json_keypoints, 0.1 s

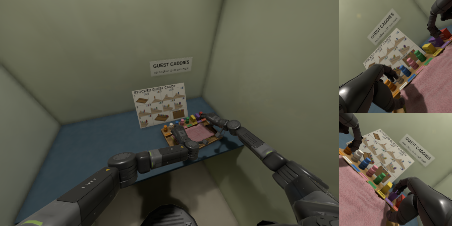R 606 -320 79, 48 19 -85, 71 48 51, 51, tips 15 14 124, 24 79 125, 7 80 125, -10 40 66, -21 39 59. L 525 -111 78, 48 18 -86, -85 -12 -51, 51, tips 15 -14 124, 24 -79 125, 6 -79 125, -10 -40 66, -21 -39 60. Base. Head -6 43. Camera 75 -12 689, 73 -7 -68, -10 -99 0
{"right": {"points": [548.3, -342.2, 182.0, 581.1, -336.5, 61.5, 631.5, -302.7, 97.5], "thumb": [14.9, 13.9, 124.5], "index": [23.9, 79.4, 125.1], "middle": [6.7, 79.5, 125.4], "ring": [-9.6, 39.9, 65.7], "little": [-20.9, 39.4, 59.2]}, "left": {"points": [466.6, -132.9, 180.7, 494.7, -115.5, 60.1, 554.9, -107.0, 95.9], "thumb": [15.0, -13.7, 124.3], "index": [23.8, -79.2, 125.4], "middle": [6.3, -79.4, 125.4], "ring": [-9.7, -40.1, 66.0], "little": [-21.4, -39.2, 59.7]}, "base": [0.0, 0.0, 0.000], "head": [-0.104, 0.744]}

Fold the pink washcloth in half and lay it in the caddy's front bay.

{"right": {"points": [553.8, -341.6, 210.1, 571.9, -341.2, 86.4, 625.9, -306.2, 114.3], "thumb": [14.8, 13.9, 124.5], "index": [23.2, 79.2, 124.8], "middle": [6.1, 78.8, 125.8], "ring": [-9.6, 40.3, 65.9], "little": [-21.4, 39.5, 58.7]}, "left": {"points": [471.3, -129.6, 208.4, 484.8, -117.5, 84.7, 548.5, -107.6, 112.5], "thumb": [15.1, -13.8, 124.3], "index": [24.0, -79.4, 125.2], "middle": [6.4, -79.5, 125.2], "ring": [-9.8, -40.2, 65.3], "little": [-21.4, -39.4, 59.5]}, "base": [0.1, 0.0, 0.000]}
